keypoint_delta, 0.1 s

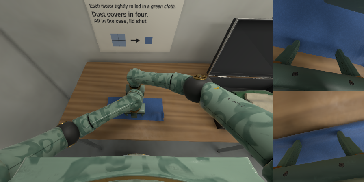R -9 597 368, 0 100 0, 100 0 -2, 84. L -11 598 253, 0 99 10, 100 0 -2, 84. Base. Head 0 54. Camera 626, 0 81 58, 100 0 0

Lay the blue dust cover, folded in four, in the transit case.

R500508500499500500499500500 L499508500501500501501501501 B500500500
